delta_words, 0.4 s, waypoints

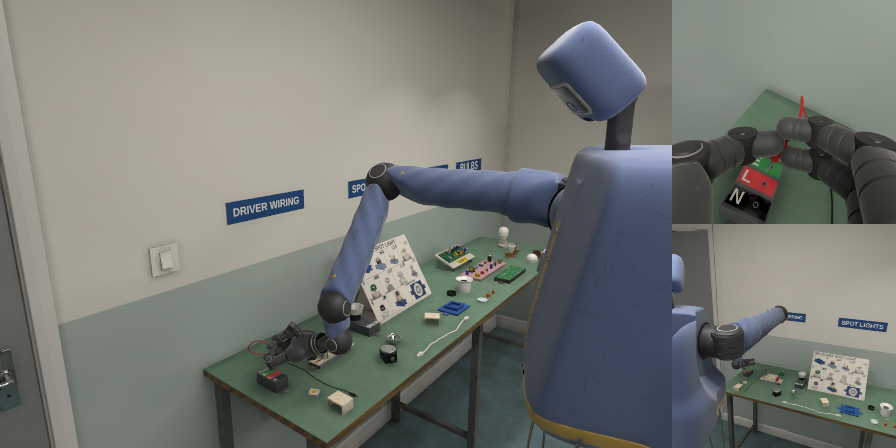R -213 674 1248, -79 37 49, 41 -28 87, 0, tips 0 -11 159, 15 3 159, -15 8 160. Base. Camera 1584, 0 22 98, 100 2 0

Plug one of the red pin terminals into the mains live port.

R right 5 down 12 near 2 tipaway 2 ccw 1t500504498i500499499m500496498 B500500500
